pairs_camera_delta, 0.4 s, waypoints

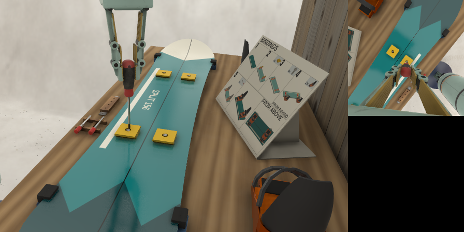R -122 -122 852, -3 90 44, -95 11 -29, 31. Base. Camera 483, 7 -89 -46

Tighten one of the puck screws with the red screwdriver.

position x=-2 y=+0 z=-2 rotation rx=+2.4 ry=-31.6 rz=-16.3 grip=-8 | base forward=+0 left=+1 turn_left=+0.0
